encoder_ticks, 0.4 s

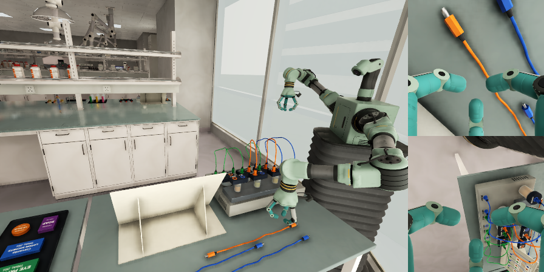R joints 135 49 -109 121 -79 90 129, 371 -168 401, 0 26 -97, 0 97 26, 40, tips 0 -28 132, 24 14 133, -24 14 133. L joints 54 75 -71 98 -128 90 124, 405 482 60, 0 0 -100, -60 80 0, 27, tips 0 21 132, 18 -11 133, -19 -11 133. Torso joints 416. Base. Camera 569 1233 658, 23 -92 -33, -97 -26 4
3581,2609,802,3424,1152,3073,3515,40,0,-28,132,24,14,133,-24,14,133,2660,2897,1237,3166,591,3067,3456,27,0,21,132,18,-11,133,-19,-11,133,416,0,0,2048

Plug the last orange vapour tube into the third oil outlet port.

3582,2610,803,3426,1153,3074,3516,40,0,-28,132,24,14,133,-24,14,133,2736,2828,1235,2968,595,3125,3270,26,0,22,132,19,-11,133,-19,-11,133,416,0,0,2048
